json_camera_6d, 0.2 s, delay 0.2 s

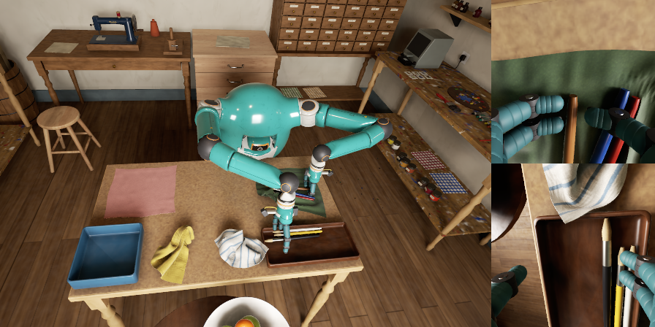R 131 270 1057, -3 88 47, -14 -47 87, 101, tips 0 -59 145, 12 58 147, -12 58 146. L 290 120 1343, -8 69 72, -2 72 -70, 19, tips 0 20 130, 12 -17 131, -12 -17 131. Base. Camera 1000, 7 -72 -69
{"right": {"position": [0.131, 0.270, 1.057], "rotation": [-0.990, 0.036, -0.134, -0.135, -0.472, 0.871], "gripper": 0.101, "thumb": [0.000, -0.059, 0.145], "index": [0.012, 0.058, 0.147], "middle": [-0.012, 0.058, 0.146]}, "left": {"position": [0.290, 0.120, 1.343], "rotation": [0.996, 0.074, 0.041, -0.024, 0.717, -0.696], "gripper": 0.019, "thumb": [0.000, 0.020, 0.130], "index": [0.012, -0.017, 0.131], "middle": [-0.012, -0.017, 0.131]}, "base": [0.000, 0.000, 0.000]}

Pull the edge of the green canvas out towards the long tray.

{"right": {"position": [0.120, 0.245, 1.073], "rotation": [-0.990, 0.036, -0.134, -0.133, -0.515, 0.847], "gripper": 0.101, "thumb": [0.000, -0.059, 0.145], "index": [0.012, 0.058, 0.147], "middle": [-0.012, 0.058, 0.146]}, "left": {"position": [0.292, 0.108, 1.329], "rotation": [0.997, 0.057, 0.059, 0.000, 0.716, -0.699], "gripper": 0.018, "thumb": [0.000, 0.019, 0.130], "index": [0.012, -0.017, 0.131], "middle": [-0.012, -0.016, 0.131]}, "base": [0.000, 0.000, 0.000]}
